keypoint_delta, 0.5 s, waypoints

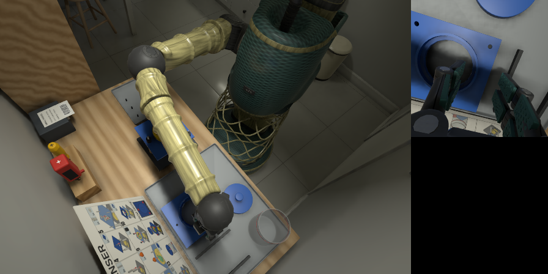R 75 805 105, 0 100 1, 61 1 -79, 56. Camera 879, 8 88 47, 100 -9 0

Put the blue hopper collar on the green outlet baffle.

R499540501500501500499501499
